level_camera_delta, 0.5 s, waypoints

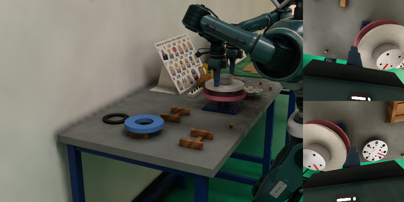R 384 478 1859, -2 100 -2, 42 3 91, 0. L 278 475 1662, 1 100 2, 48 -2 88, 0. Base. Camera 620, -1 31 95, 100 3 0

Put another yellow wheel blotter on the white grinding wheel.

R484475596502437500520 L488462480499500501500 B500500500
